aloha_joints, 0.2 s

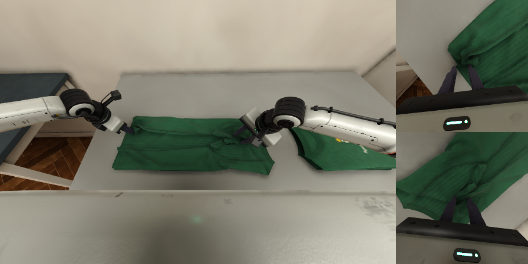R joints 58 56 -78 123 56 -73 -63, 420 -182 852, 27 16 -95, 71 63 30, 35. L joints 80 66 -104 110 -118 59 19, 477 330 837, 31 1 -95, -53 -83 -18, 35. Torso joints 395. Base. Head 0 58. Camera 139 0 1349, 53 0 -85, 0 -100 0
[1.395, 1.158, -1.810, 1.918, -2.053, 1.022, 0.334, 0.27, 1.008, 0.978, -1.361, 2.150, 0.980, -1.266, -1.106, 0.27, 0.395, 0.000, 0.000, 0.000, 0.000, 1.014]

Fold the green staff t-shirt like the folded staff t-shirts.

[1.472, 1.196, -1.838, 1.981, -2.021, 1.060, 0.336, 0.27, 1.041, 1.010, -1.337, 2.207, 1.027, -1.306, -1.096, 0.27, 0.395, 0.000, 0.000, 0.000, 0.000, 1.013]
